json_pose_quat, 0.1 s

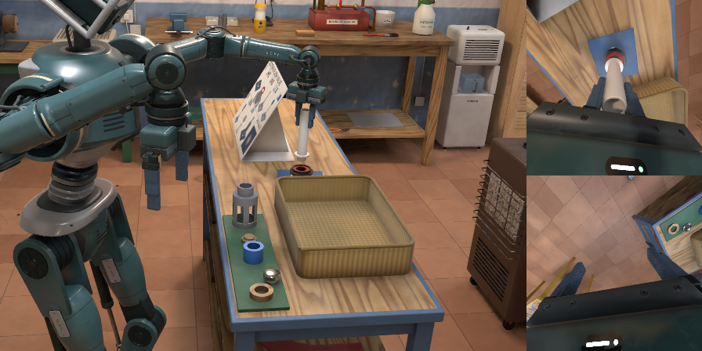R 411 -405 417, 0 0 -100, 0 100 0, 110. L 452 574 210, -1 1 -100, 98 -21 -1, 31. Base. Camera 814 -1334 899, -23 88 -41, 96 27 4
{"right": {"position": [0.411, -0.405, 0.417], "rotation": [0.000, 0.000, 1.000, 0.000], "gripper": 0.110}, "left": {"position": [0.452, 0.574, 0.210], "rotation": [0.006, -0.779, -0.627, 0.003], "gripper": 0.031}, "base": [0.000, 0.000, 0.000]}

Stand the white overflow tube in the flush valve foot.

{"left": {"position": [0.452, 0.574, 0.207], "gripper": 0.023}}
